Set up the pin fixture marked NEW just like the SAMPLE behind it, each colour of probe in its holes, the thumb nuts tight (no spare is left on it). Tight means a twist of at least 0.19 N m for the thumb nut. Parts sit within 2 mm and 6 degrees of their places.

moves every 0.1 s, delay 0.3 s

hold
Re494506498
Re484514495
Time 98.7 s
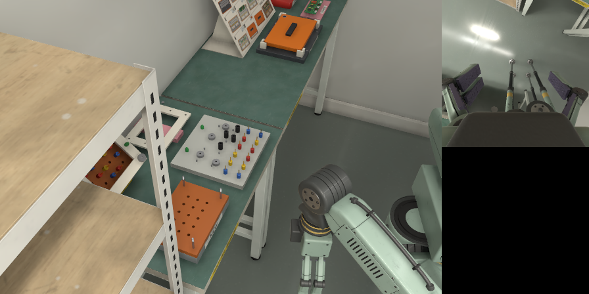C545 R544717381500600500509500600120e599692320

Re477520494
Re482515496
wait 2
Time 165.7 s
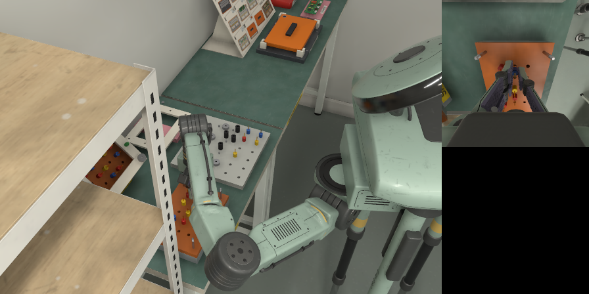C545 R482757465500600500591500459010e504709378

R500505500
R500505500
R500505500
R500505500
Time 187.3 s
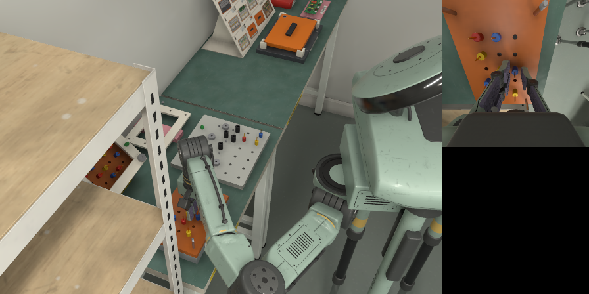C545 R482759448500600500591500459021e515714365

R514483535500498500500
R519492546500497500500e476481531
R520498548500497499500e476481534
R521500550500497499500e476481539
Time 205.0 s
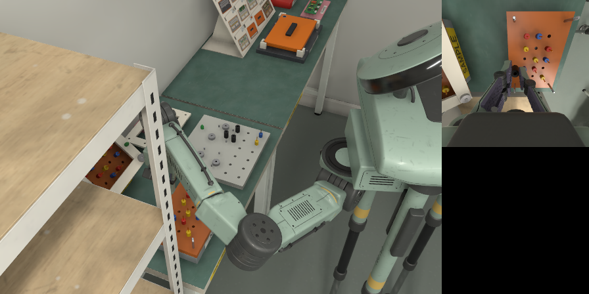C545 R464743461501600501591500459013e518706394

B492476500
B494483500
B497491500
hold
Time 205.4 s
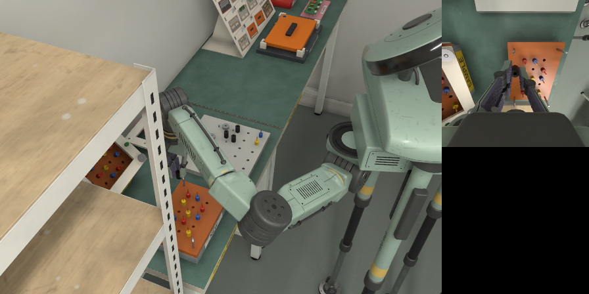C545 R470743475500600501591500459013e523706406

hold
hold
hold
hold
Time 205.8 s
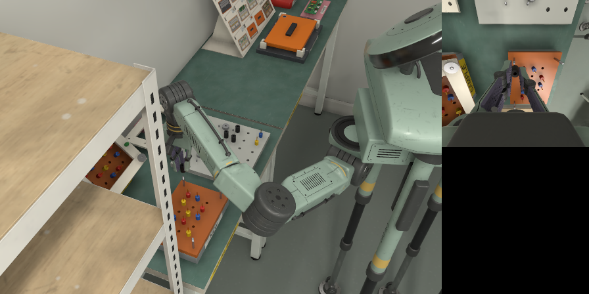C545 R471743478501600501591500459013e524706408

hold
R500505501
R500510502
R499512502
R499510501
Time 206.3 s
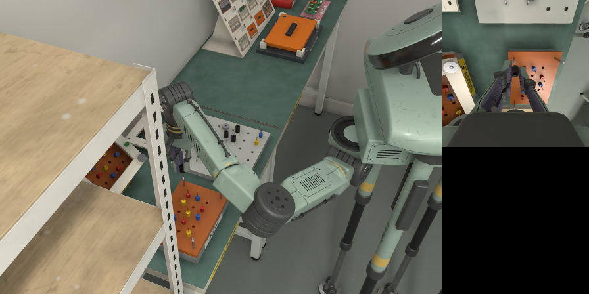C545 R471743478501600501591500459013e524706408

R500506501
R500502500
hold
hold
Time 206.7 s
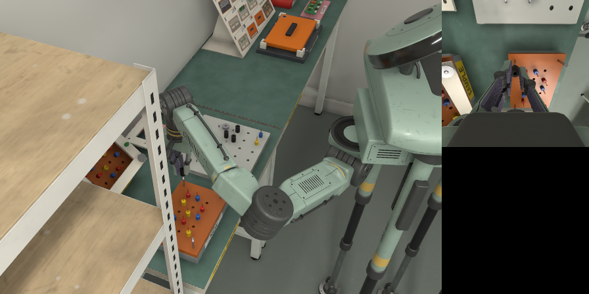C545 R471747479501600501591500459013e524708408

R500500500
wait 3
R500501500
R500503500
R500505500
R500506500
R500505500
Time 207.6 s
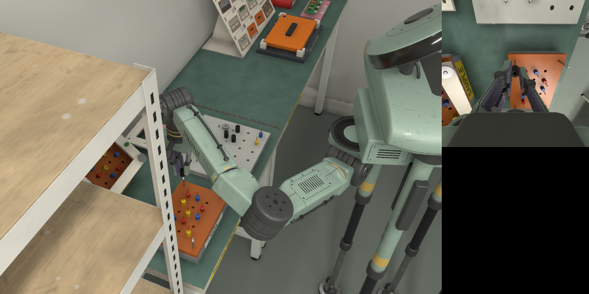C545 R471748478501600501591500459013e524709408

R500505500
R500506500
R500506499
R500504499
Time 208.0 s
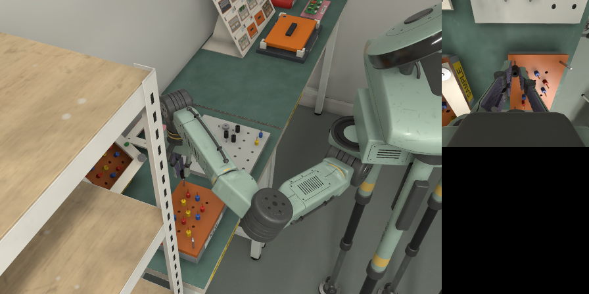C545 R471750478501600501591500459013e523710408

R500502500
R500501501
R500501502
R499502501
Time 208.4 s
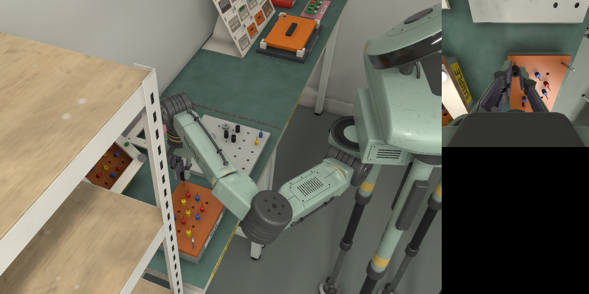C545 R471752478501600501591500459013e523711407

Re501497500
R501500499
hold
R501500500
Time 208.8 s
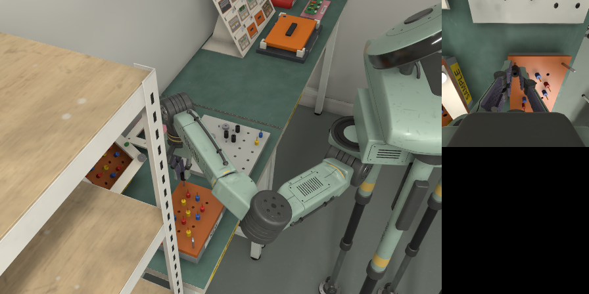C545 R471752479501600501591500459013e523711408

R500502500
R499504500
R499505500
R500505500
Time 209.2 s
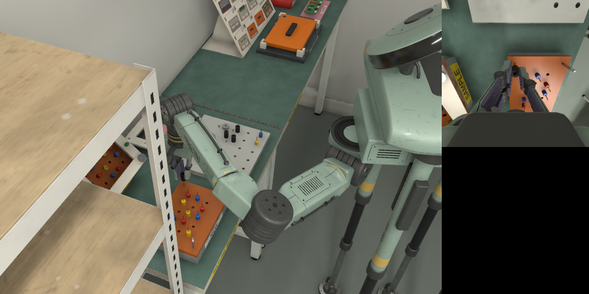C545 R471752479500600501591500459013e524710407

R500505500
R500505500
R500505500
R501505500
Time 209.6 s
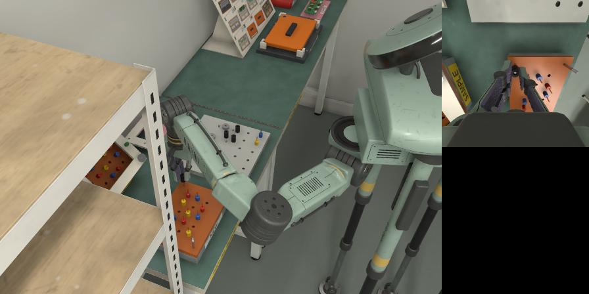C545 R471754479501600501591500459013e524712407

R500505500
R500505500
R500505500
R500505500
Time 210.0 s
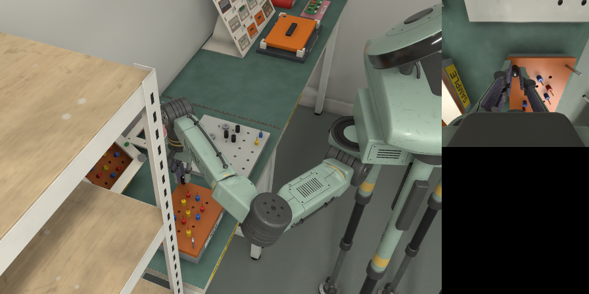C545 R471756479501600501591500459013e523713407

R500505500
R500505500
R500504500
hold
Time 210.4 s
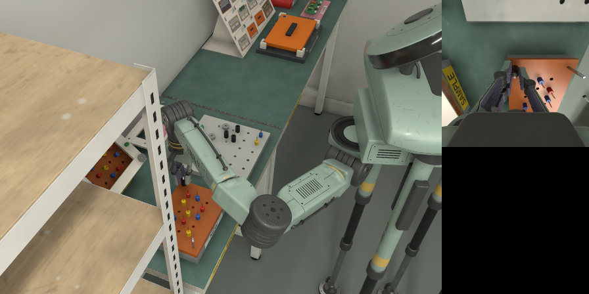C545 R471759479501600501591500459013e523714406

hold
R500501500500500500511
hold
hold
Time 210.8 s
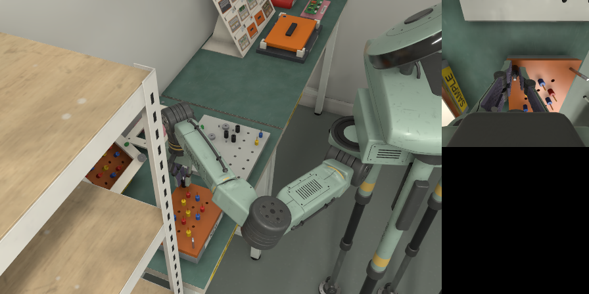C545 R471760479500600501591500459013e523715406

hold
R500498500
R500493500
R500486500e501490502
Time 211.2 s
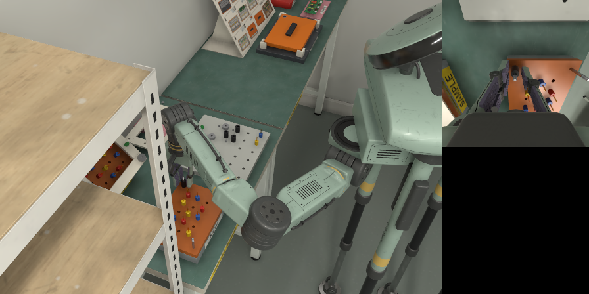C545 R471760479500600501591500459025e523715406

R501475502e501484504
R503468505e499482507
R511472518e496483510
R520484531e492486514
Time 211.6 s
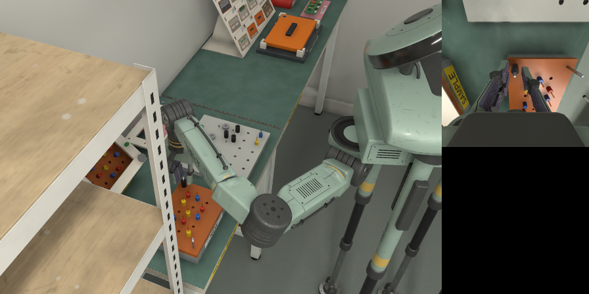C545 R471754479500600501591500459025e524711407

R525493541e488489518
R527498545e486491520
R528500545e485491523
R528500544500500500500e485490525
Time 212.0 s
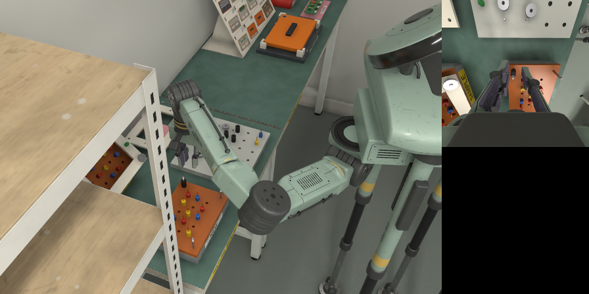C545 R478746490500600501591500459025e521705412

R529500545e485490528
R528500545e485490530
R528500546e485490533
R528500544e486490535
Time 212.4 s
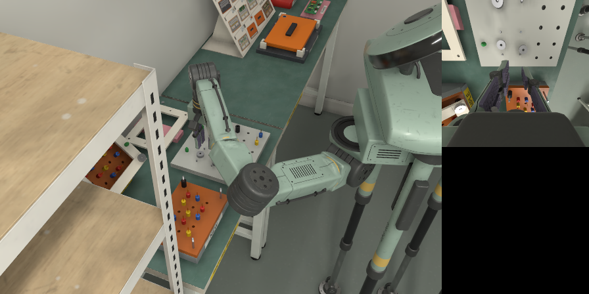C545 R490746508500600500591500459025e515701423

R529500545e487490538
R528500545500500500500e484499541
R525502541e483507541
R523507537e485510538
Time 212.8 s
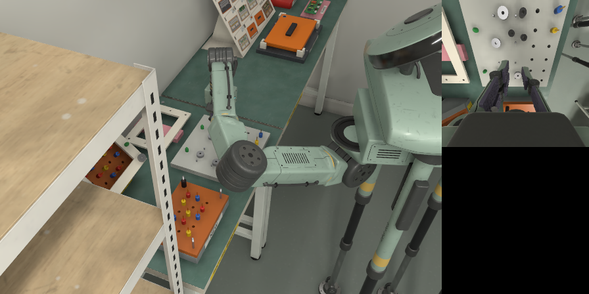C545 R502746527500600500591500459025e509696438

R517515528e491506527
R512523519
R507528510
R503529504
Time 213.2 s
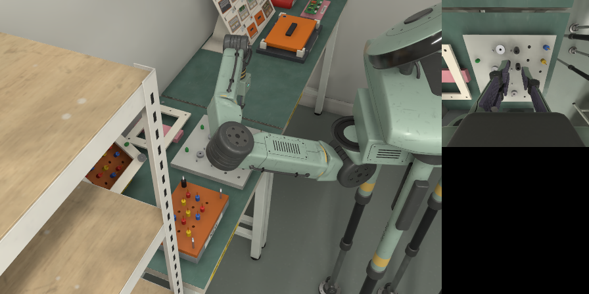C545 R512749543500600499591500459025e503699454

R500521500
R500514500
R499506500
hold
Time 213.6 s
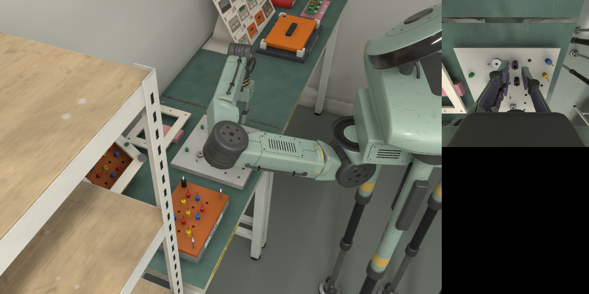C545 R514760545500600500591500459025e501704456

R500500500
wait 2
R500505499e501498499
R500510498
R500512499
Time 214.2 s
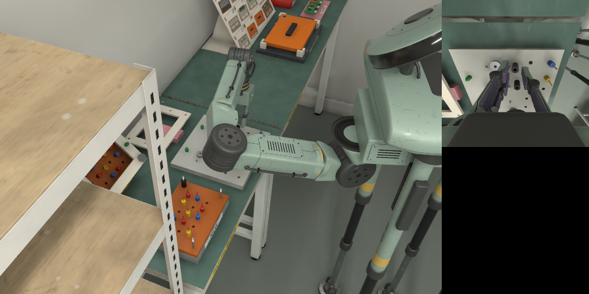C545 R514761545500600500591500459025e501705456

R500511500
R500506500
hold
hold
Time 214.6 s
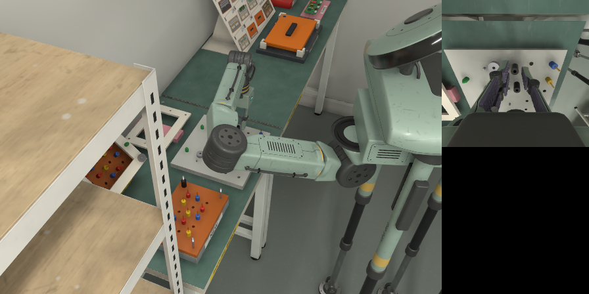C545 R514765545500600500591500459025e501706455

R500500500500500500476
hold
hold
hold
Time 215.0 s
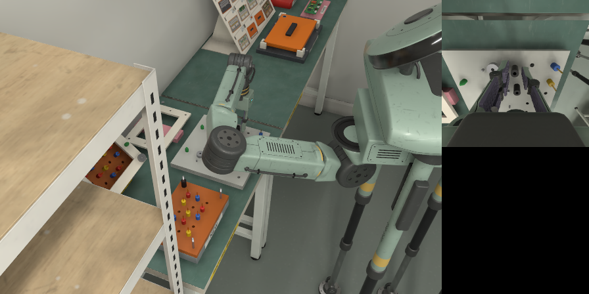C545 R514766545500600500591500459024e500706455

hold
hold
hold
hold
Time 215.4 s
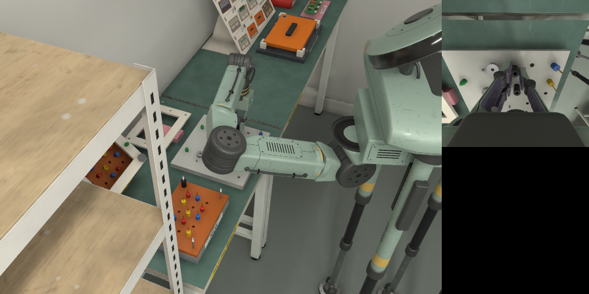C545 R514766545500600500591500459014e500706455

hold
hold
R500493500
R500484500
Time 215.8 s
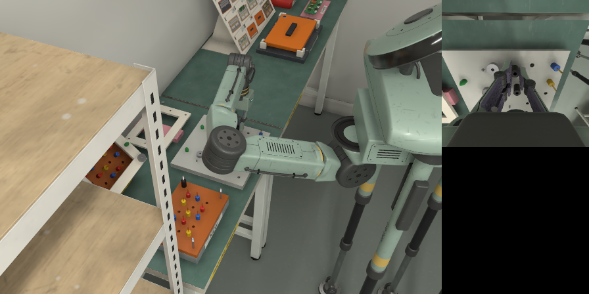C545 R514766545500600500591500459013e500706455

R500471500
R499462499e506482500
R496458494e508480495
R492459487e509483488
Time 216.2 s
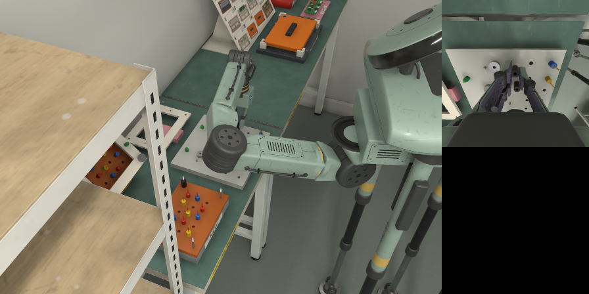C545 R514760545500600500591500459013e501704455

R485472473e509493475
R479483461e509501463
R475493453e510508457
R473498451e512511456
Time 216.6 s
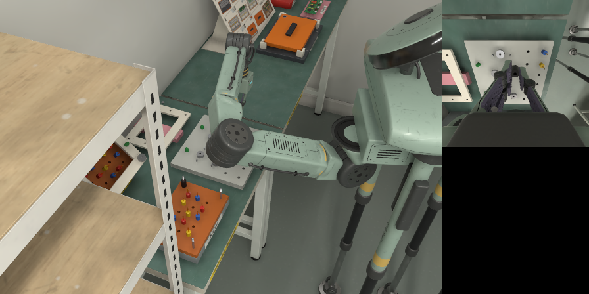C545 R510744539500600500591500459013e505697450

R472501450e514512458
R472500450e516512460
R473500451e516512464
R473500451e522502465
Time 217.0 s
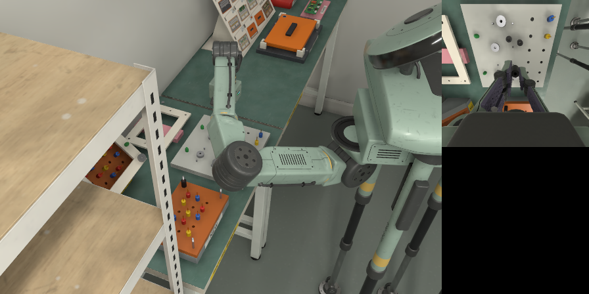C545 R499742520500600501591500459013e509702432

R472500450e526494467
R473500451e524498471
R473500451e519506475
R473501452e520501478
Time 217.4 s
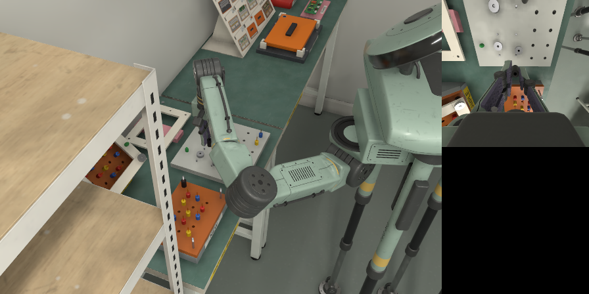C545 R488742499500600500591500459013e518703417

R473500452e522493481
R473500450e520494484
R473500451e514504486
R473500452e510506489
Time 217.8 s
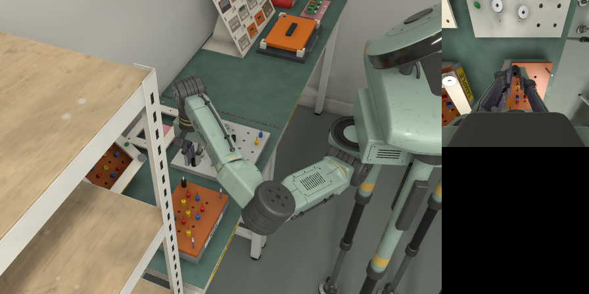C545 R476742479500600500591500459013e527703407

R473500452e507506492
R473500451e505505494
R474501453e503504496
R476501457e502502498
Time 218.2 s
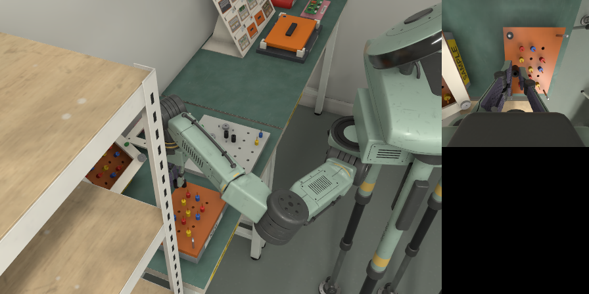C545 R465742458501600500591500459013e531705402

R480505464e502498499
R485510474e503494500
R491512486e502495500
R497511496
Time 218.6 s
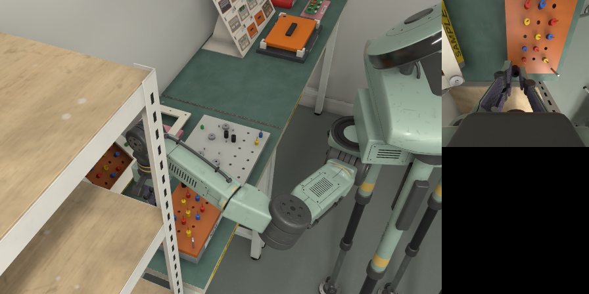C545 R455743440501600501591500459013e532706401

hold
hold
R500500501
hold
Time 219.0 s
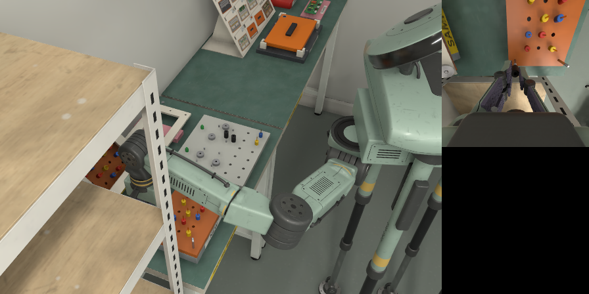C545 R453747436500600500591500459013e533706401

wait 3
R500501500
R500503500
R500505500
R500505500
R500505500
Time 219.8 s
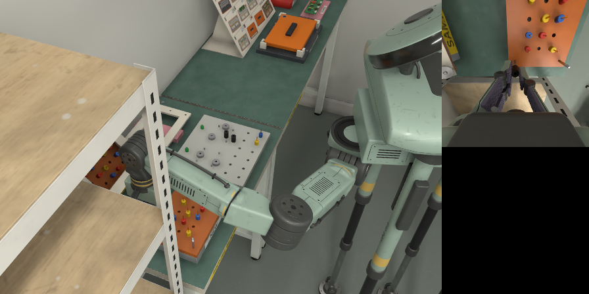C545 R453748437500600500591500459013e533706400

R500506500
R500506499
R499505499
R500504499
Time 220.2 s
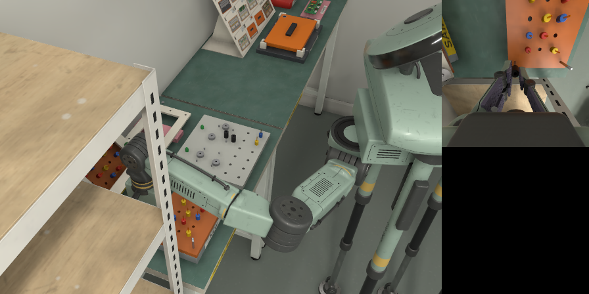C545 R453750437500600500591500459013e533707400

R500503500
R501501501
R500501502
R499502501
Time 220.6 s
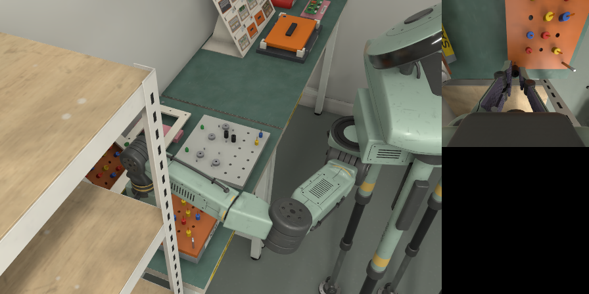C545 R453752436500600500591500459013e533708400

hold
R501500499
hold
R501500500
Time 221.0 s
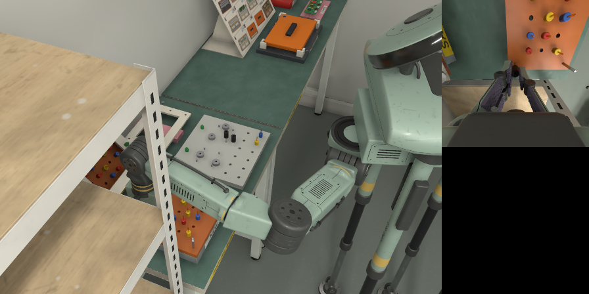C545 R452752437500600500591500459013e533709400

R500502501
R499504501
R499505500
R500505500
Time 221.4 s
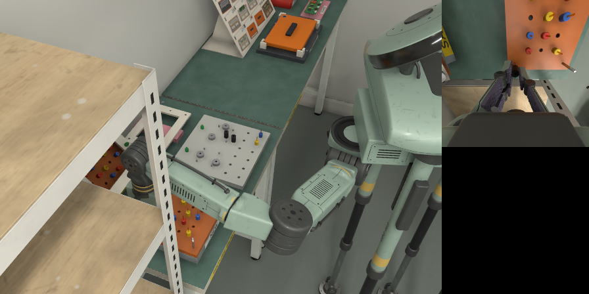C545 R453753437500600500591500459013e533709399

R500505500
R500505500
R500505500e502499499
R500505500
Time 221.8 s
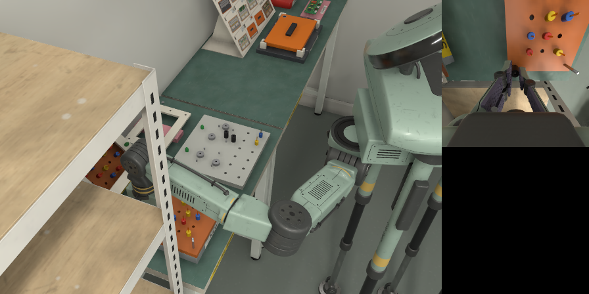C545 R453755437500600500591500459013e533710399

R500505500
R500505500
R500505500
R500505500
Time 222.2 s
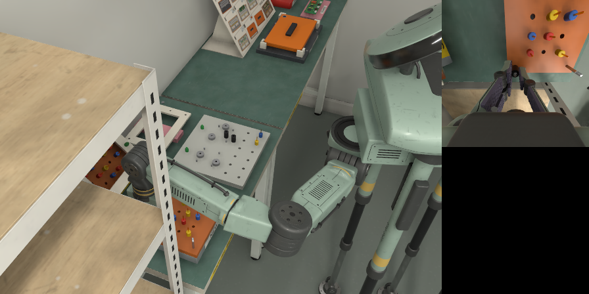C545 R453757437500600500591500459013e533710399

R500506500
R500506500
R500504500
hold
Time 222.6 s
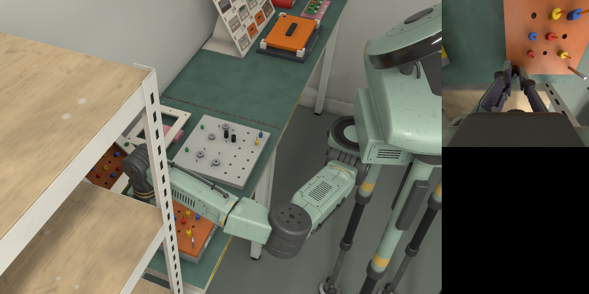C545 R453759437500600500591500459013e533711399

hold
R500501500500500500511
hold
hold
hold
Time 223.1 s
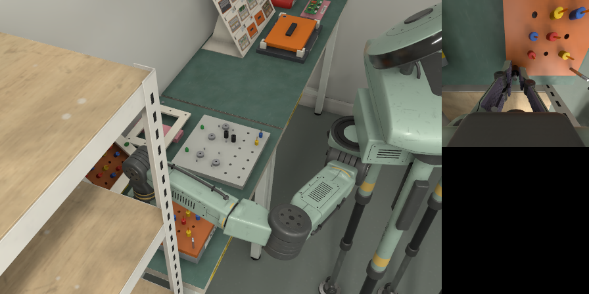C545 R453760437500600500591500459013e533712398

hold
hold
R500496500
R500489500
R501478502
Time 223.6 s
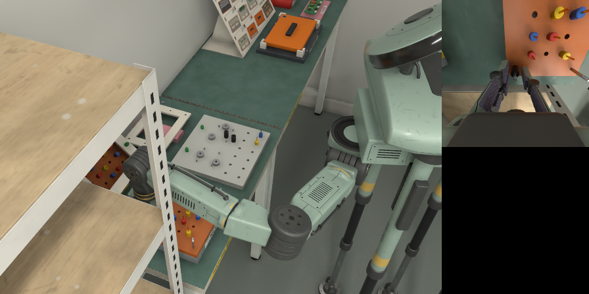C545 R453760437500600500591500459024e533712398

R502466505e500481506
R508467516500498500500e500480507
R516478533500496500500e500484506
R522492546500494500500e499490505
